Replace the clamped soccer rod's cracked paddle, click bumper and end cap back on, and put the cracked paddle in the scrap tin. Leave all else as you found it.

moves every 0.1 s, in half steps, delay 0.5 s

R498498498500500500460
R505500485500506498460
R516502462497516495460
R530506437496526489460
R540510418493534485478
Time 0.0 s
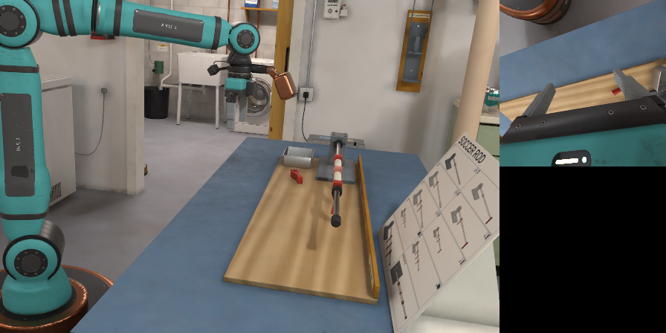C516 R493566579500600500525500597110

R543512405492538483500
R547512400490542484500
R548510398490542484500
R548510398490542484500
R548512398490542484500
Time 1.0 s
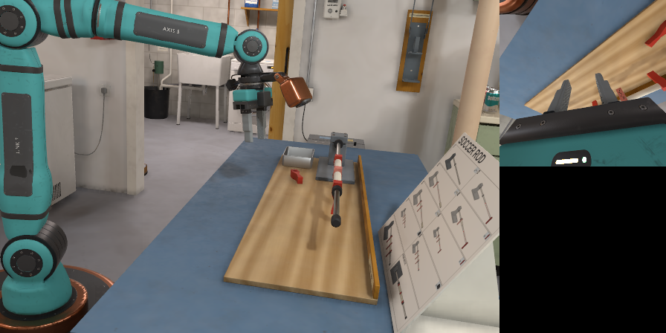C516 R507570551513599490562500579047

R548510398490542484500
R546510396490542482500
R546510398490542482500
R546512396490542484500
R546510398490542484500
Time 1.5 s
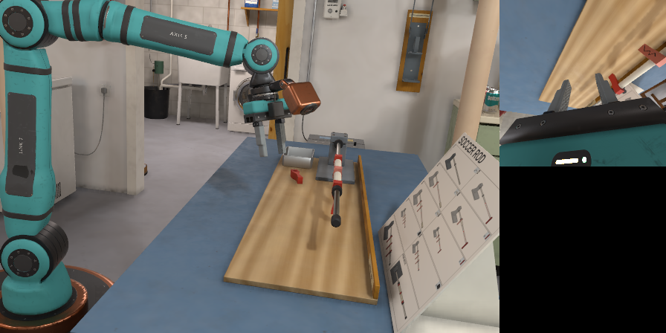C516 R518573529520595478583496555047

R546512398490542484500
R544510399488542484500
R544510399488542484500
R544510399488542484500
R543512401490542484500
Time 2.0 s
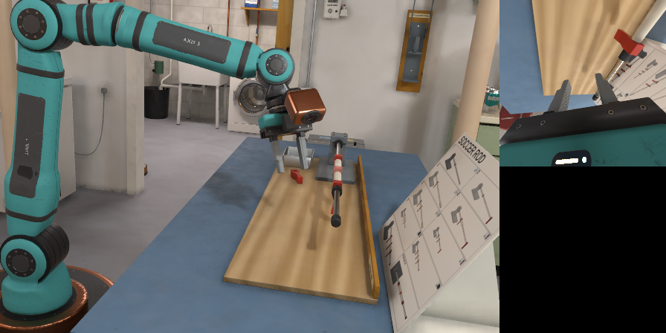C516 R528576507522591465595487527047

R537510413491536486500
R528506431493528487500
R519502455494518491500
R509500476
R504498491498504498500
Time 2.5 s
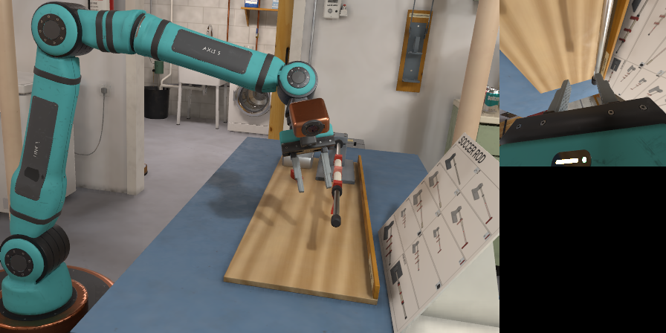C516 R538579485520586452597476498047

R500496498
hold
hold
hold
hold
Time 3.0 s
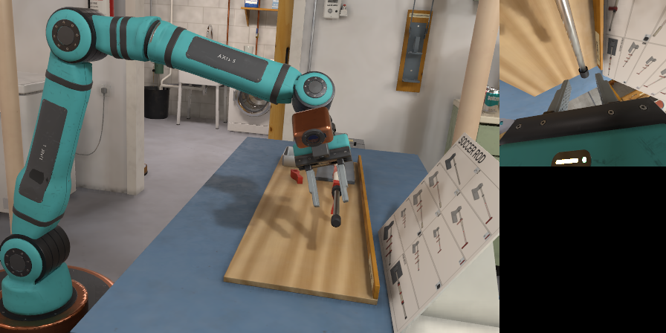C516 R543580473517583446594469483047

R496496501
R496494501
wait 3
R505514493
R509532484
R512544477
R512540477
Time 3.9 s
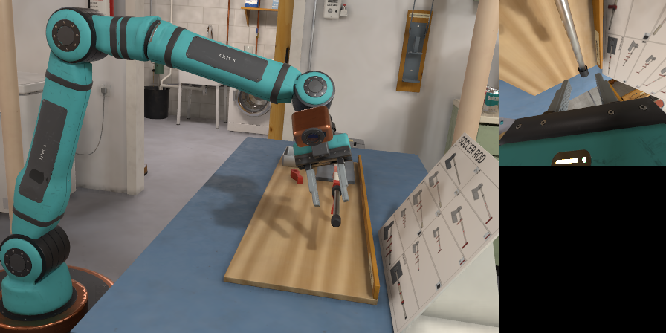C516 R543580473517582446593469482047

R507526484
hold
hold
R498496500500500500460
R498496500500500500460
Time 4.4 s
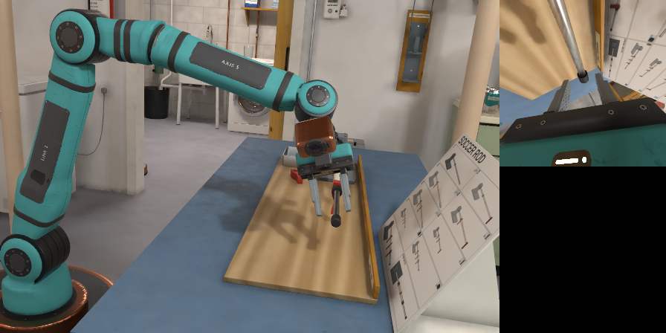C516 R545585471517582446594469483047

R498498500500500500460
hold
hold
hold
R496498491
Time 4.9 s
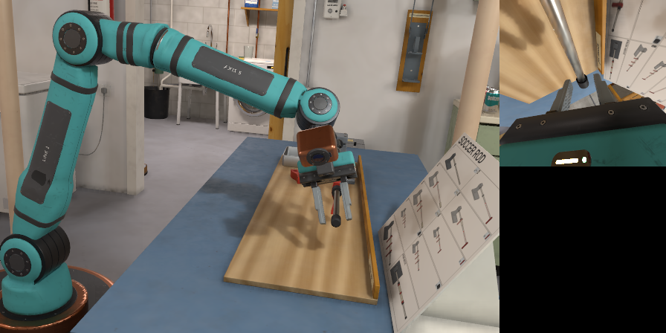C516 R546588469517582446594469482030

R494498481
R492498471
R492498473
R494496483
hold
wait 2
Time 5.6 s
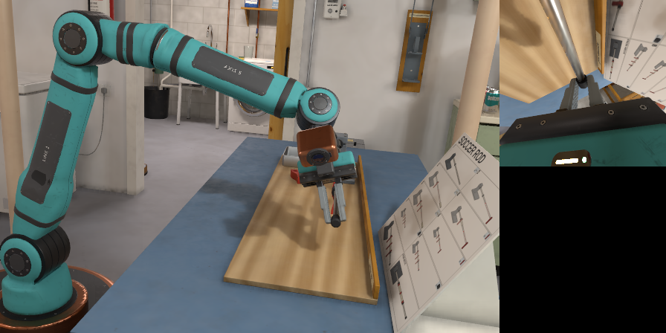C516 R545588468517582446594469482018

R491502486500494502500
R482506471499488506500
R470516465499476513500
R465524469497466517500
R460530474496460521500
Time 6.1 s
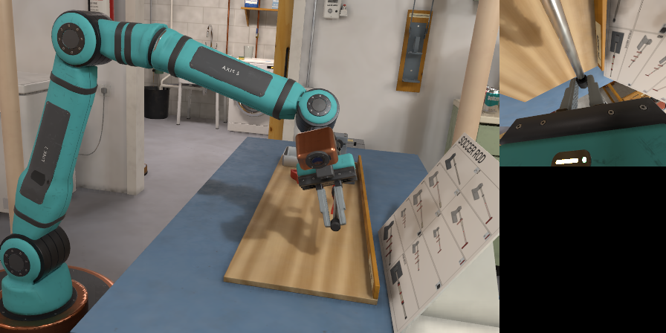C516 R545588464517582446594469482018

R458532474496458521500
R458532476498458521500
R458532474498458521500
R460532476498458521500
R463534477496460521500
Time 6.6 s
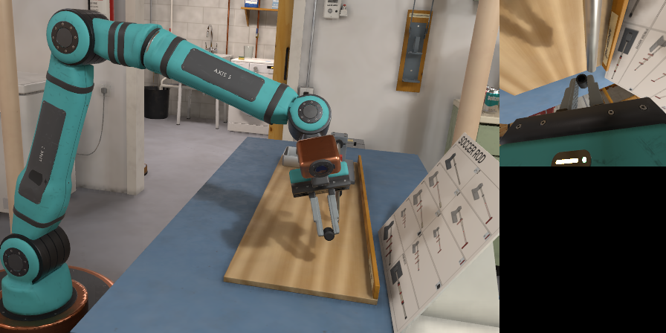C516 R540591458518583448597477497018

R470538482497468517500
R477542488498478511500
R486538493
R493530497500496502500
R498516500
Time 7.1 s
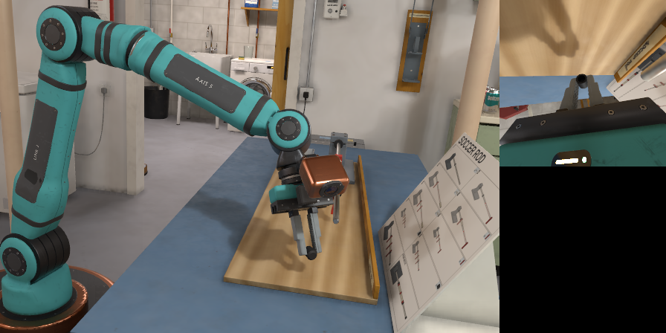C516 R532598453520585452596492526018

R498506502500500500528
R498500502
hold
hold
hold
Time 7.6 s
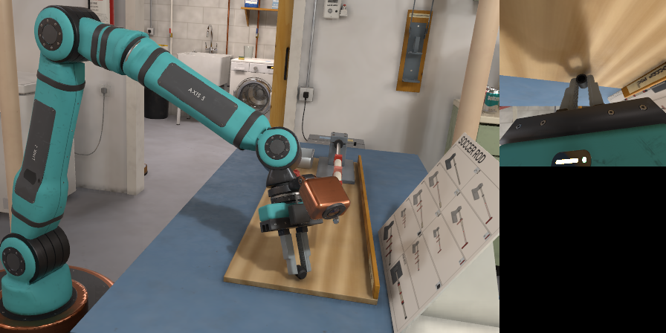C516 R528607450521587455591500541018

hold
R499472515
R501450533500504498500
R507436562501512494500
R516438585501520487500
R523444601503526485500
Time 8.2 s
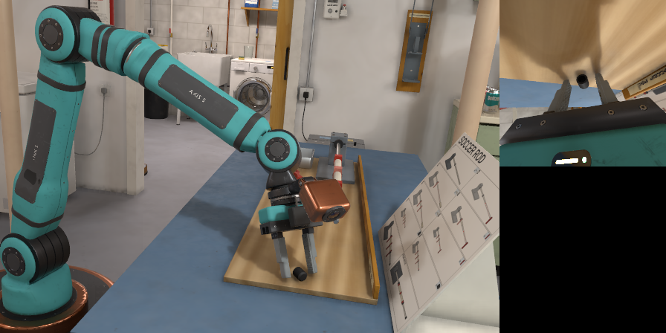C516 R528608450521587455591500541046

R527446611503530483500
R528448615505530483500
R529448617503530483500
R529448617505530483500
R531450616505530483500
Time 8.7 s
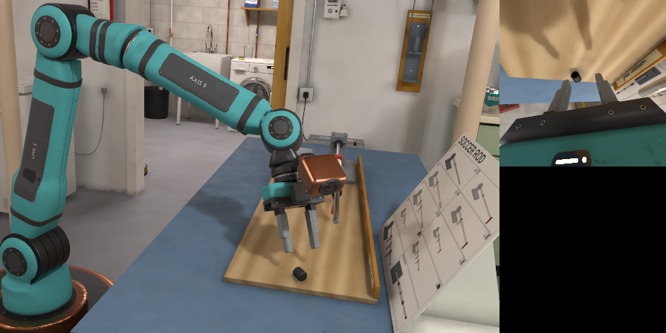C516 R530598461521586453594495534046

R536454615505530483500
R544460613505530483500
R554472609503530483500
R558482602503528483500
R554492583503524485500
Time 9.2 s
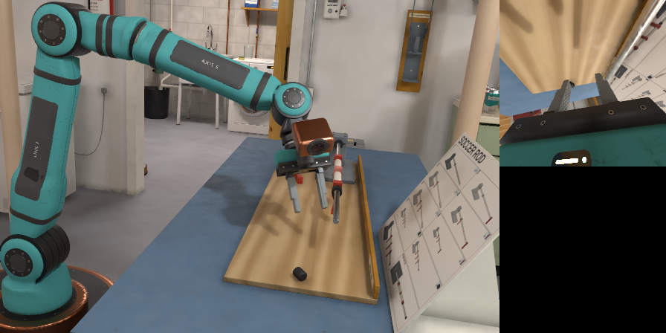C516 R535588483521584451598483514046

R543496558504518489500
R527498531503510493500
R513498516
hold
hold
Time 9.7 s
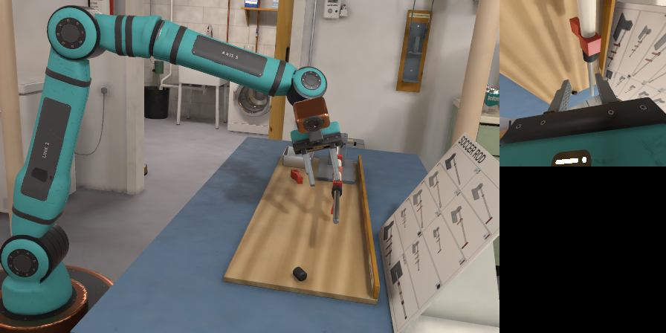C516 R547581510521582447595469489046

hold
hold
hold
hold
R497498496
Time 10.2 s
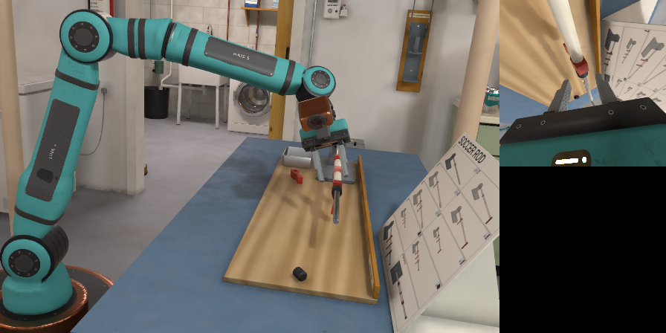C516 R552581516521582447592466483046

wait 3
R501514487
R505530474
R508542468
R506538470
R502522481
hold
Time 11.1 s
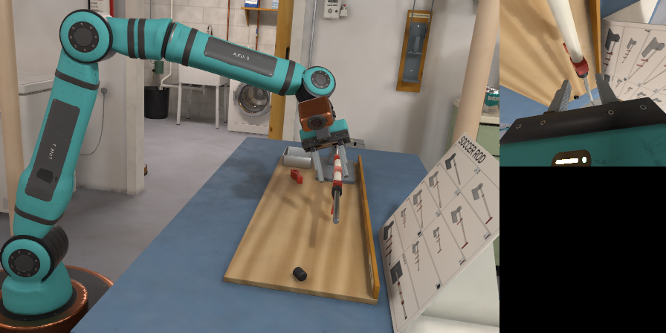C516 R552581516521582447592466483046

R497500496
R498498498500500500460
R498498498500500500460
R498498498500500500466
hold
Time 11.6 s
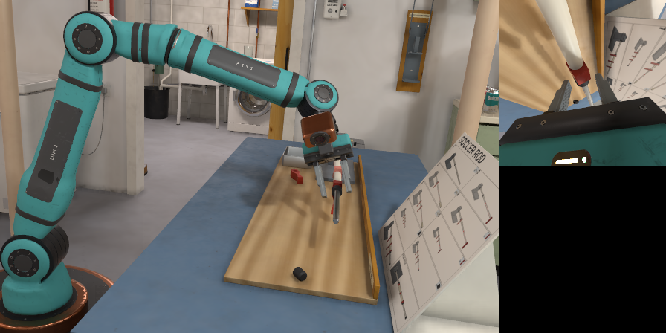C516 R553588510521582447592466483046

hold
hold
R496498491
R494498481
R492498471
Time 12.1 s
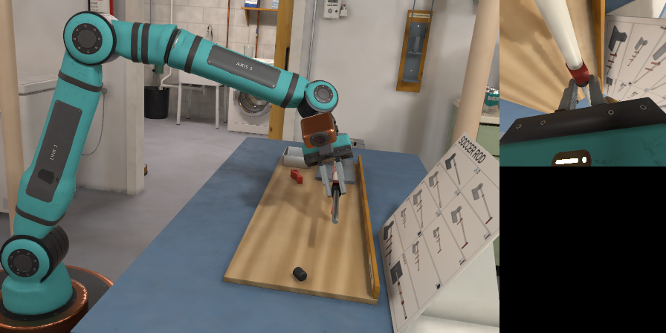C516 R553588510521582447592466483022

R494498471
R494498481
hold
R497498496
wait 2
R492498471
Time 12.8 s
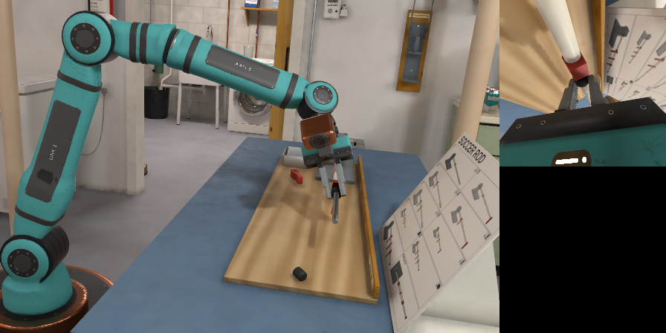C516 R553589507521582447592466483022

R488498441
R481498408
R477498392
R475498381
R474498377
R474500377
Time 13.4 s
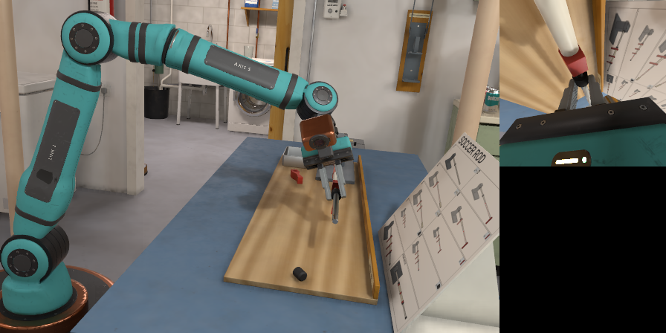C516 R552589503520582447593466483022

R475498379
R474498387
R476498397
R475500421498498502500
R475504448499494504500
